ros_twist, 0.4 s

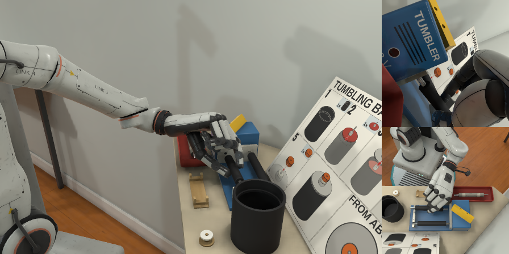R 435 316 59, 67 -36 -65, 74 38 55, 6, tips 22 46 176, 23 84 177, 9 64 89, -14 61 80, -31 60 72. Camera 535 -345 487, -27 86 -43, 96 29 -1

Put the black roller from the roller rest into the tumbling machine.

twist: {linear: {x: -0.012, y: 0.021, z: -0.005}, angular: {x: 0.03, y: -0.01, z: 0.02}}
gripper: {position: 0.001}
thumb: {thumb_x: 0.000, thumb_y: 0.000, thumb_z: 0.000}
index: {index_x: 0.000, index_y: 0.000, index_z: 0.000}
middle: {middle_x: 0.000, middle_y: 0.000, middle_z: 0.000}
ring: {ring_x: 0.000, ring_y: 0.000, ring_z: 0.000}
little: {little_x: 0.000, little_y: 0.000, little_z: 0.000}
